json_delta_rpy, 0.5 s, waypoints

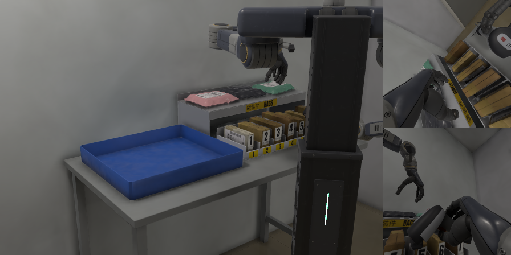R 557 -67 981, 68 68 -28, 52 -17 84, 37, tips 15 17 124, 20 69 125, 4 70 125, -13 69 122, -28 67 109. L 637 145 1077, -1 36 -93, -73 64 25, 74, tips 15 -3 125, 21 -91 126, 4 -91 125, -13 -91 121, -27 -91 108. Base. Camera -1307 194 1461, 94 16 -30, 16 -99 -1

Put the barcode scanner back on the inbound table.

{"right": {"position": {"x": -57.3, "y": 26.1, "z": -93.6}, "rotation": {"roll": -0.5, "pitch": -6.6, "yaw": -1.4}, "grip": 0.23, "thumb": {"thumb_x": 1.5, "thumb_y": 29.0, "thumb_z": -7.9}, "index": {"index_x": 0.4, "index_y": -15.8, "index_z": -4.8}, "middle": {"middle_x": 0.0, "middle_y": -7.9, "middle_z": -2.4}, "ring": {"ring_x": 0.7, "ring_y": -4.4, "ring_z": -1.0}, "little": {"little_x": 0.0, "little_y": -0.1, "little_z": 0.0}}, "left": {"position": {"x": -0.1, "y": 0.5, "z": 0.0}, "thumb": {"thumb_x": 0.1, "thumb_y": 0.0, "thumb_z": 0.0}, "index": {"index_x": 0.0, "index_y": 0.2, "index_z": 0.0}, "middle": {"middle_x": 0.4, "middle_y": -0.4, "middle_z": -0.2}, "little": {"little_x": -0.2, "little_y": -1.7, "little_z": -0.2}}}
